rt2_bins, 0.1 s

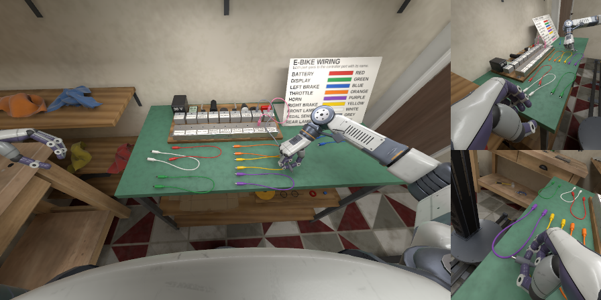R 425 -274 16, -35 -4 -94, -12 99 0, 0, tips 18 35 106, 19 56 108, 6 43 64, -10 41 57, -22 41 52. L 391 478 183, -25 -49 -84, -75 64 -15, 24, tips 15 -28 124, 21 -66 125, 4 -66 125, -12 -67 122, -27 -69 109. Base. Camera 125 -4 539, 61 -3 -79, -5 -100 0

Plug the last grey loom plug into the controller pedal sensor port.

0 135 136 144 129 113 126 255 128 128 128 128 128 128 128 128 128 128 128 128 128 128 128 128 128 128 128 128 128 193 128 128 128 128 128 128 128 128 128 128 128 128 128 128 128 128 128 128
